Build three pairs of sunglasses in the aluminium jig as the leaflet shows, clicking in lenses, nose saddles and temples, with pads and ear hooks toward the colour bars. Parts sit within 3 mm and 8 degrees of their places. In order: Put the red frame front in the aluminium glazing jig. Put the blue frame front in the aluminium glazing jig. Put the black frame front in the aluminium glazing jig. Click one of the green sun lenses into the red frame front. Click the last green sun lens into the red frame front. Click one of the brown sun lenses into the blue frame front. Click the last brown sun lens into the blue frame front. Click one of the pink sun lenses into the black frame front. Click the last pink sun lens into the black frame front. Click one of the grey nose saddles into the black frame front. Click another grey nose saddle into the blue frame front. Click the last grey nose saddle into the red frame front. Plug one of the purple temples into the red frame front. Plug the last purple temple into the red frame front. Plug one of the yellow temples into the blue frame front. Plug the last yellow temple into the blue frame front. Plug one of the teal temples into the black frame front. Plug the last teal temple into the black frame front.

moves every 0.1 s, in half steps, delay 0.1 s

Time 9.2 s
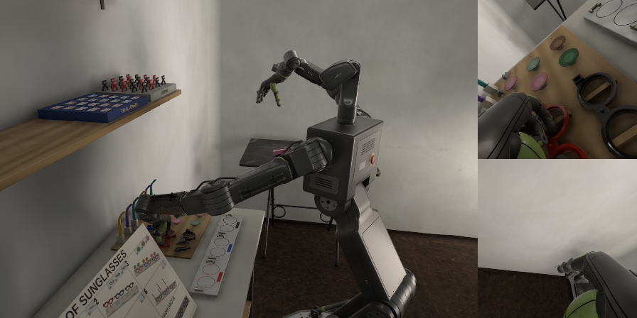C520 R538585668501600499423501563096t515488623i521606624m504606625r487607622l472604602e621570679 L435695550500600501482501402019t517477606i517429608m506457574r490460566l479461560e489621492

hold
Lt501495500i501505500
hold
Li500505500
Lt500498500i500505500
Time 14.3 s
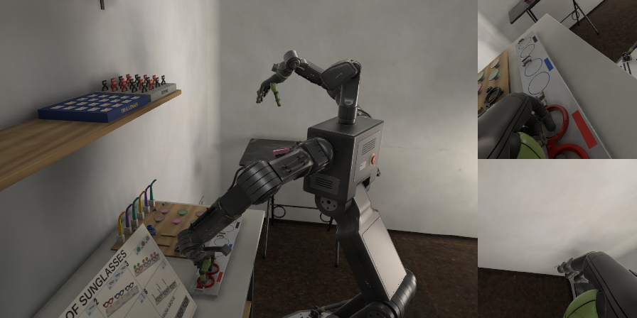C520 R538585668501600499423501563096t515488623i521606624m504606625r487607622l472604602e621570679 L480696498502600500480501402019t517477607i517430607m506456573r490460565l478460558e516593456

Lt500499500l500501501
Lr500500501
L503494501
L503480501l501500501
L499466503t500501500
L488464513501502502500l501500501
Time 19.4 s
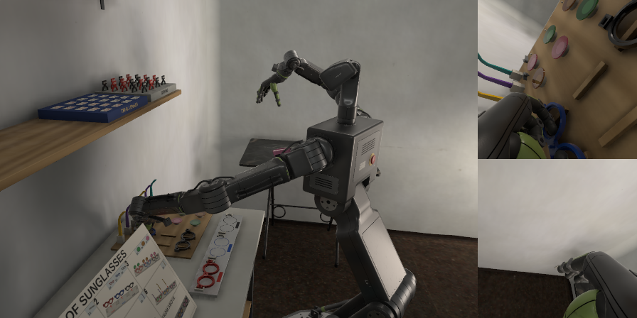C520 R538585668501600499423501563096t515488623i521606624m504606625r487607622l472604602e622570679 L414695554469595506482501402012t518472607i518435608m506456566r490460559l479460554e487624500

L528462494
L552464490m500499499r500499499l500499499e517464434
L577472485e526458420
L596480482499500498500
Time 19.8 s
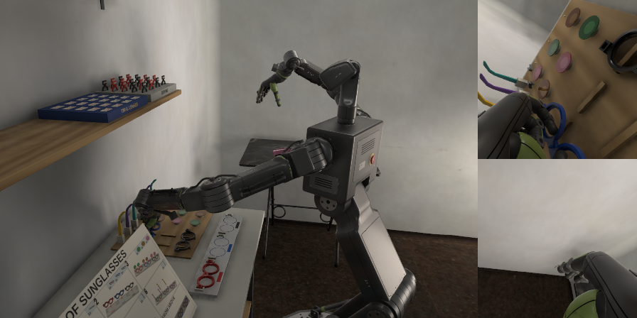C520 R538585668501600499423501563096t515488623i521606624m504606625r487607622l472604602e622570679 L422687552468595506482501402012t518472607i518435608m506456564r490459558l478459552e489618490

L604488481
L605492483
L605494483
L605496483
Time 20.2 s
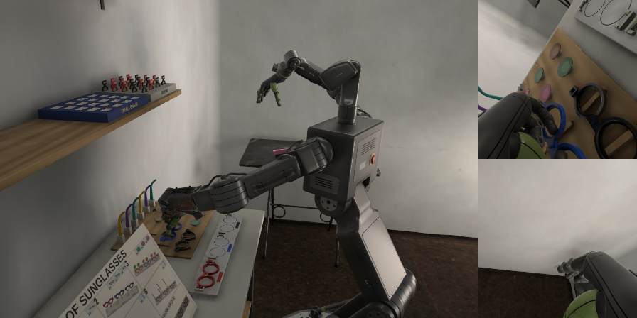C520 R538585668501600499423501563096t515488623i521606624m504606625r487607622l472604602e622570679 L444685548469595506482500402012t518472607i518435608m506455564r490459558l478459552e498609473

L605498483
L604500481
L602504482
L598510483
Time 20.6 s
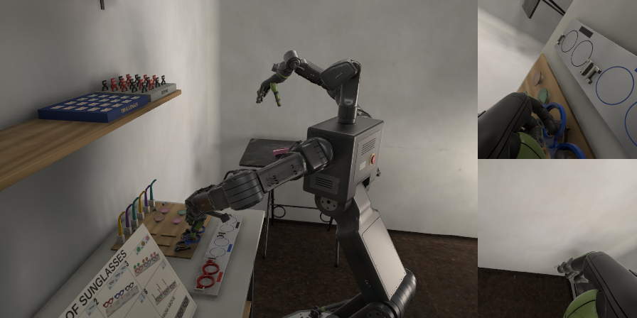C520 R538585668501600499423501563096t515488623i521606624m504606625r487607622l472604602e621570679 L466685543469595506482500402012t518472607i518435608m506455564r490459558l478459552e507601463

L586514484
L570516487
L550512492
L532508495
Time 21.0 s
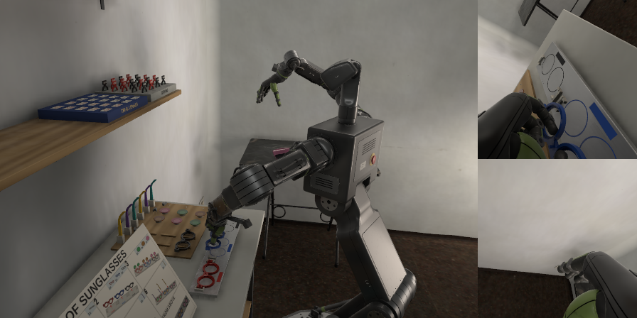C520 R538585668501600499423501563096t515488623i521606624m504606625r487607622l472604602e621570679 L484689540469595506482501402012t518472607i518435608m506455564r490459558l478459552e512596458

L516504496499500498500
L506500500
hold
hold
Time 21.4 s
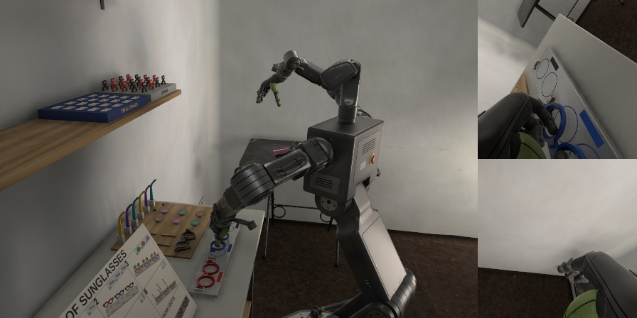C520 R538585668501600499423501563096t515488623i521606624m504606625r487607622l472604602e621570679 L486690540470595506482501402012t518472607i518435608m506455564r490459558l478459552e512595458

L503510501
L503522501499502498500
L503526501
L500522500
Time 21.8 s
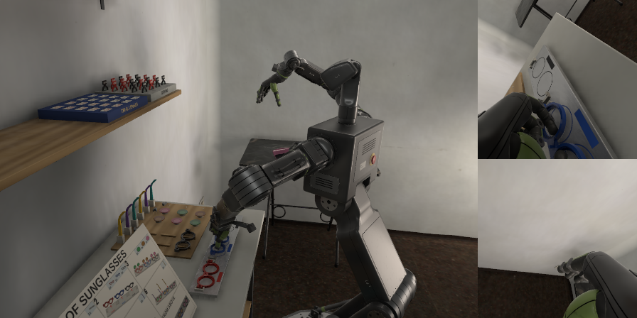C520 R538585668501600499423501563096t515488623i521606624m504606625r487607622l472604602e621570679 L486693540471596506481501402012t518472607i518435608m506455564r490459558l478459552e511597459

L502512499
Lt500498499i500504498r500499500
Lt500499499i500501500
Lt500501500i500499501r500501500
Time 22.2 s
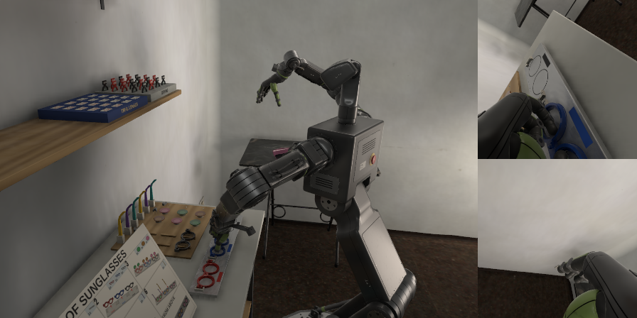C520 R538585668501600499423501563096t515488623i521606624m504606625r487607622l472604602e621570679 L486695540471595506481501402012t518472607i518436608m506455564r490458558l478459552e510599460

Lt500504500i500496500r500501500
Lt500505500i500494500
Lt499504500
Li499496501
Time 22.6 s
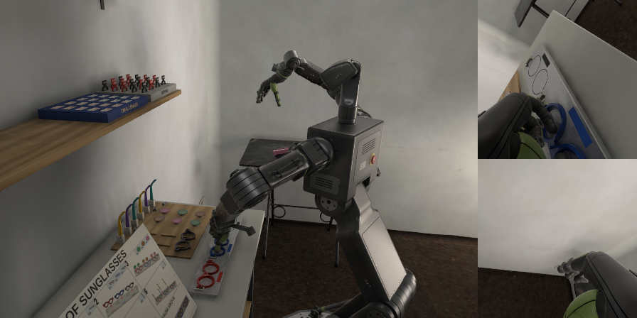C520 R538585668501600499423501563096t515488623i521606624m504606625r487607622l472604602e621570679 L486696540471596506481501402017t518476606i518433607m506455564r491459558l478459552e510599460

Lt499502501i499497502
Lt500502500
Li500496502
Li500496502
Lt501499500
Lt500498500i499495502
L503496501
L503482501i499495503
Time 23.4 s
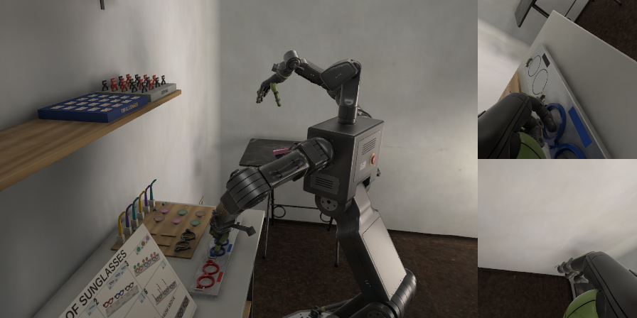C520 R538585668501600499423501563096t515488623i521606624m504606625r487607622l472604602e621570679 L486696540471596506481501402019t518477607i518431607m506455564r491459558l478459552e510599460

L498466501t500501500i500494502m500501503r500500502l500500502
L488454502499498498500i500500499m500501505r500500504
L474452505499498492500i500502498m500500506r500501503l501503503
L450460510496500484500i500503498m500500506l501502503
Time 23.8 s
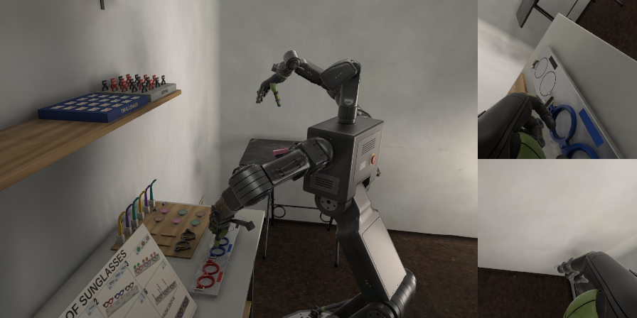C520 R538585668501600499423501563096t515488623i521606624m504606625r487607622l472604602e621570679 L485690540472596506482501402022t517477607i517426610m506456567r491459560l478459554e512596459

L426472514496500476500i500502499m500500505r499500502l500501502
L413486519496500472500t499499500r500500502l500501502
L410496522495500474500m500500502r500500502l500500502
L422502520497500480500r500500502
